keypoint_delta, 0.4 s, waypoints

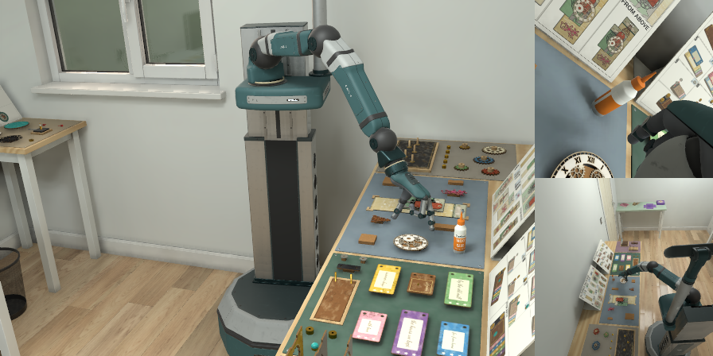R 359 735 1448, -11 99 -12, 70 -1 -71, 72, tips 15 -12 123, 15 106 123, 6 43 74. Base. Camera 807, -2 37 93, 100 6 0

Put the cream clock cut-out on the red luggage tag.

R494499489497501503503500496t500500500i500500500m500500499 B500500500
